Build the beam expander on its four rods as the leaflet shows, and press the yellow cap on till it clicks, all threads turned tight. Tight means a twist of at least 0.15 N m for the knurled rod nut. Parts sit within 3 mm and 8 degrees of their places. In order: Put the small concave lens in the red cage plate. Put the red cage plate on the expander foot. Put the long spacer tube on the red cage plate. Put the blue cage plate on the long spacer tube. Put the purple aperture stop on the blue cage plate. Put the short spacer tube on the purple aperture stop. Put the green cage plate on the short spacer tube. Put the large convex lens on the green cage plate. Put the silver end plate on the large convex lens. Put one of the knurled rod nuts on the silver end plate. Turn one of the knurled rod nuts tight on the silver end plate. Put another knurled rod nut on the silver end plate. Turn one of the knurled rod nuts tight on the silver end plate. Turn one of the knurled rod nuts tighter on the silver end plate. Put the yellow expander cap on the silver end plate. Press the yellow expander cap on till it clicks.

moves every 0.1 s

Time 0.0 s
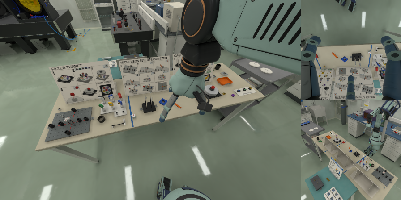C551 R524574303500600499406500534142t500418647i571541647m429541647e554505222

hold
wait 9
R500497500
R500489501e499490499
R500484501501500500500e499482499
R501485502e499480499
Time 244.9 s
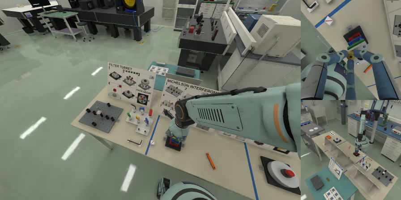C551 R532634298500600500600500502017t500483647i514508646m485507646e549507241

R500499500501556500500
R500499500500557500500
R500499500500556500500
R501499500500553500500
R500499500500534500500
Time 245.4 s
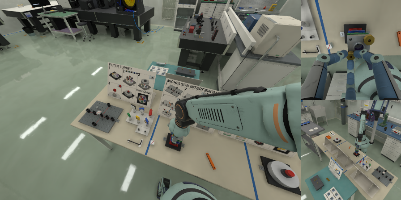C551 R532634298500600500553500415017t500483647i514508646m485508647e549507240

hold
Rt500508496i490495495m509496495
Rt500507497i492496496m508496496
Rt500505498i494497497m506497497
Rt500502499i498499499m502499499
Rt500499500i501500500m499500500
Rt500497500i502501500m497501500
Rt500495500i504502500m496502500
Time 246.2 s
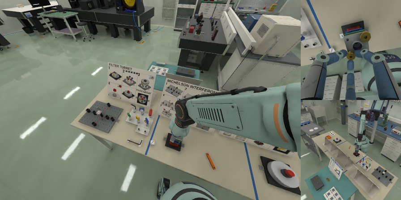C551 R532634298500600500544500410022t500481647i516509647m482509647e549507240

hold
Rm498501500
Rm500501500
R500500499500496500500
R500500499501477500500i501500500
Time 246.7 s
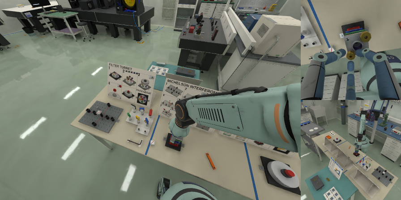C551 R532633297500600500549500413028t500478647i519511647m480511647e549507240

R500500500501456500500
R500500500500445500500
R500500500500443499500
R501500500500443499500
R500500500500443500500
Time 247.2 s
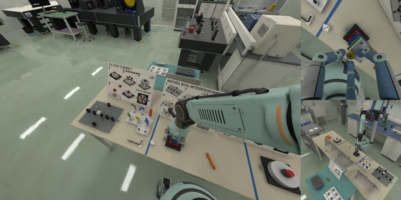C551 R532634297500600500600500497028t500478647i519511647m481511647e549507240

R500500500499443500500
R500500500499444500500
R500500501500444500500
R500500500500443500500
R500500500500442500500
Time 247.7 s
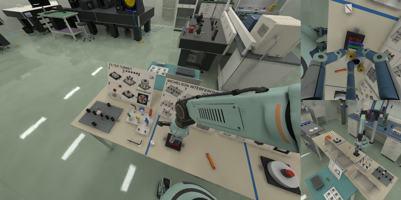C551 R532633297500600500552500586029t500478647i519511647m481511647e549507240

R500500500500443500500
R500500500500443499500
R500500500500444499500
R500500500500443500500
R500500500499444500500
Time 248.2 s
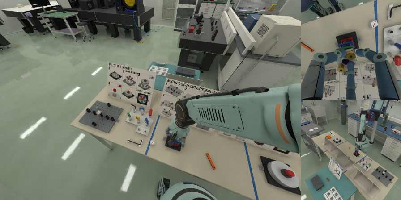C551 R532633297500600500450500586029t500478647i519511647m481511647e549507240

R500500500500443499500
R500500500500443499500
R500500500500443500500
R500500500500443500500
R500500500500444499500
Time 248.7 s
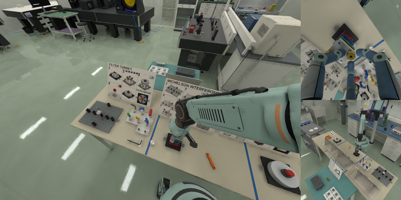C551 R532634297500600500400500499029t500478647i519511647m481511647e549507240

R500500500500443499500
R500500500500442500500
R500500500500443500500
R500500500500444499500
R500500500500442499500
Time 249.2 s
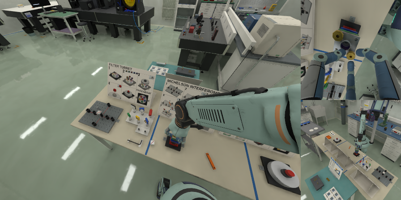C551 R532634298500600500453500412029t500478647i519511647m481511647e549507240

R500500500500443500500
R500500500500447500500t500506500i495497500m505497500
R500500500500466500500
Rt500506500i495497500m505497500
Rt500501500i495497500m505497500
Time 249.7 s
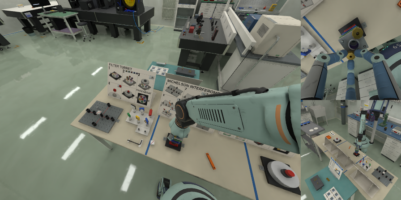C551 R532633298500600500513500401019t500482647i515509648m485509647e549507240

R500500500500500500500t500503499i497498499m502499499
Rt500506497i493496496m506496496
Rt500510496i489494494m510494494
Rt500510495i488494493m511494494
hold
Ri489494494
Rm511493494
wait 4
R500501499
hold
hold
R499500499500524500500
R499500500500547500500
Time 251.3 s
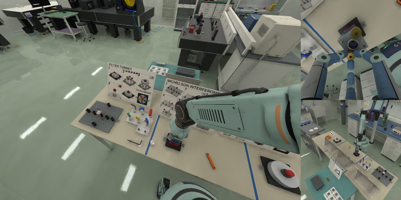C551 R532634297500600500500500400017t500483646i515507646m486508646e549507240

R500500500500556500500
R500500500500556500500
R500500500500557500500
R500500500500557500500t500509496i488496494
R500500500500557501500
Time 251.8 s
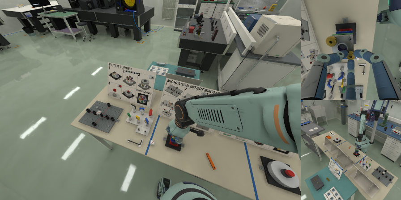C551 R532634297501600500413501452016t500484646i514507646m486508646e549507240

R500500500500556501500
R500500500500556500500
R500500500500558500500
R500500500500557500500
R500500500500557500500
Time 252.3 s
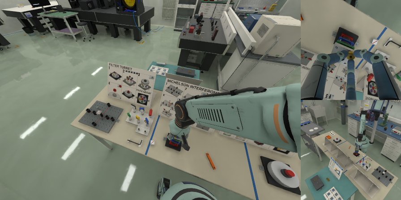C551 R532634297500600500415500552016t500484646i514508646m486508646e549507240

R500500500500557501500
R501500500500556501500
R501500500500557500500
R500500500500556500500m510492494
R500500500500556500500
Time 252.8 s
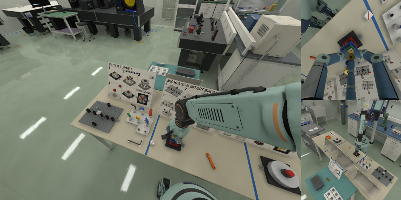C551 R532634297500600499505501600017t500484646i515508646m486509646e549507241

R501500500501557500500
R501500500501558500500
R501500499500557501500
R501500499500557501500
R500500499500557500500
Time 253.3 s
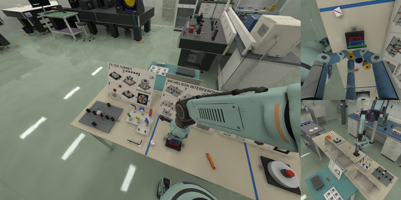C551 R532634297499600500590501544016t500484646i515508646m486508646e549507240

R500500499500557500500
R501500499500557500500
R500500499500557500500
R500500499500556500500
R500500499500557500500
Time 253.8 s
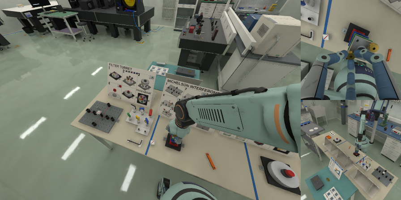C551 R532634297500600500582500443016t500484646i515508646m486508646e549507240

R500500499500553500500
R500500499500533500500
R500500499500513500500
hold
hold
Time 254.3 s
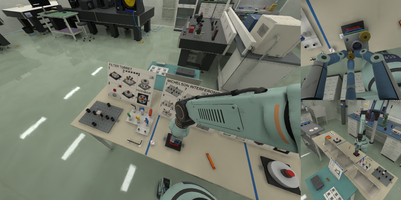C551 R532634297500600500543500410017t500483647i515508646m486508646e549507240

Rt500507497i490497496m507494496
Rt500502499i497499499m502498499
Rt500499500i501501500m499501500
Rt500497500i503502500m497502500
R500500500t500496500i504503500m496502500
Ri503502500m497502500
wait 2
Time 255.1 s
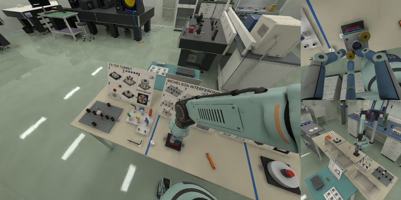C551 R532634297500600500543500410027t500478647i519510647m482511646e549507240

R500500500500496500500
R500500500500476500500
R500500500500455500500
R500500500500445500500
R500500500500443500500
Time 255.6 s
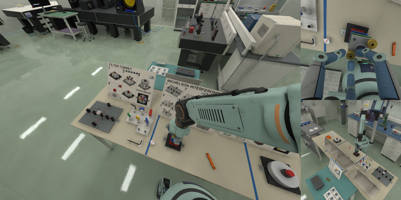C551 R532634297500600500584500446027t500478647i519510647m481511646e549507240

R500500500500443500500
R500500500500442500500i500501500m499500500
R500500500500444500500
R500500500500444500500t500499500
R500500500500443500500
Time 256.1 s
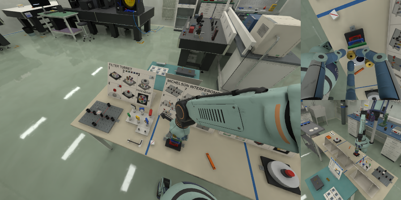C551 R532634297499600500588500548028t500478647i519511647m481511646e549507240

R500500500500443499500
R500500500500443499500
R500500500500443500500
R500500500499442500500
R500500500499443500500
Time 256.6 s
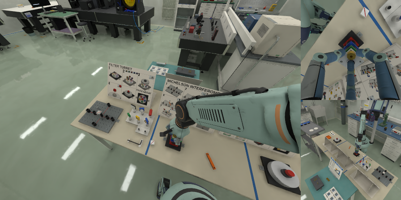C551 R532634297500600500500500600028t500477647i519511647m481511646e549507240

R500500501500444500500
R500500500500443500500
R500500500500442499500
R500500500500443499500
R500500500500444500500
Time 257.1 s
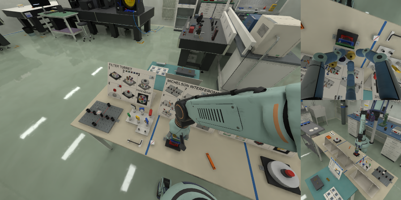C551 R532634297500600500412500548028t500477647i519511647m481511646e549507240

R500500500500444500500
R500500500500444499500
R500500500500443499500
R500500500500443500500
R500500500500443500500
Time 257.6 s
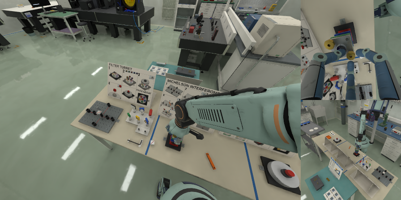C551 R532634297500600500415500447028t500477647i519511647m481511646e549507240

R500500500500443499500
R500500500500443499500
R500500500500443500500
R500500500500447500500t500506500i496497500m504498500
R500500500500467500500
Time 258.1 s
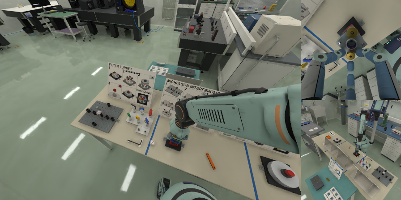C551 R532634297500600501504501400027t500479647i518511647m481510646e549507240

R500500500500489500500t500506500i496497500m504498500
R500500500500498500500i495498500m504498500
Rt500500499i495498500m501500500
Rt500504498i496498498m503498498
Rt500508497i493496496m507496496
Rt500508497i493496495m508496496
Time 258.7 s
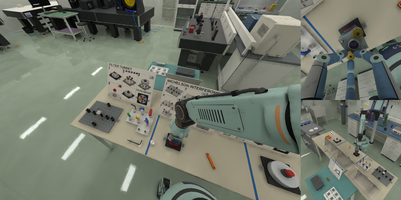C551 R532634297500600501514501401017t500484647i514508647m485509646e549507240

hold
Ri493495496
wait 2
R500500500500522500500
R500500500500544500500
R500500499500552501500t500507497m507494496
R500500499500554501500t500508497i491495496m508493496
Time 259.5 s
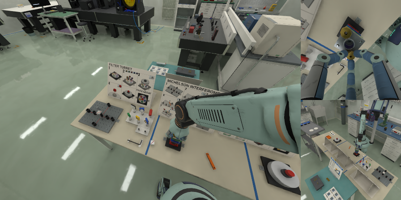C551 R532634297500600501463500407017t500483647i514508646m485509646e549507240

R500500500500553500500t500509496i490495495m509493495
R500500500499553500500i490494495
R500500500500553501500
R500501500500554500500t500509496
R500500499500553500500
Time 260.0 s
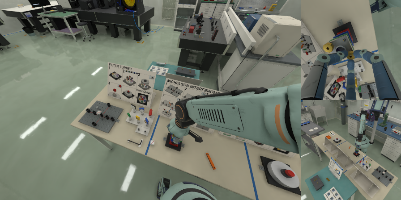C551 R532634298500600500402500481016t500484647i514508646m485509646e549507240

R500500499500553500500
R500501500500553501500
R500501500500553501500
R500500499500553500500
R499500499500554500500
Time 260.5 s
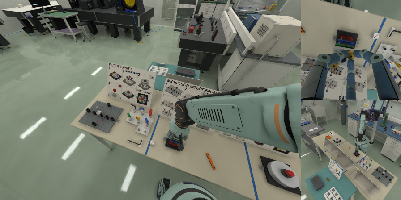C551 R532634297500600500429500571016t500484646i514507646m486508645e549507240

R499501500500554500500
R500501500500554501500t500505498i493497497m504497499
R499501500500554501500
R499501500500554500500
R500502500500553500500i493500497m502494498
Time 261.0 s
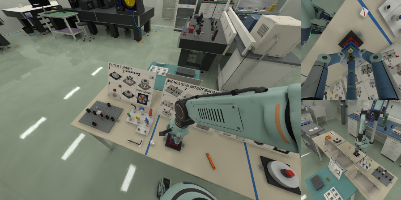C551 R532633298500600500522500598013t500486646i514504645m487510646e549507240

R501502500500553500500i494502498m502493498
R501502500500553500500i494503498m502492497
R501503499500553500500t500504498i494501498m504496498
R500504499500554501500i495499498m504496498
R500504499500553501500t500503499i493499498m505496498
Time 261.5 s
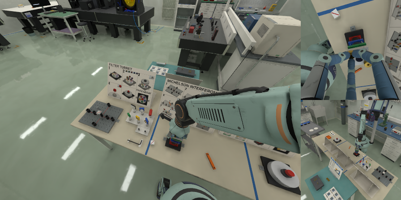C551 R532633298500600500594500534009t500489644i513504645m489508644e549507240

R500504499500552500500t500503499i491499497m505495497
R500504499500553500500i489499496m506494497
R500504500500553500500t500503499i489499496
R500504500500553500500
R500504500500553500500
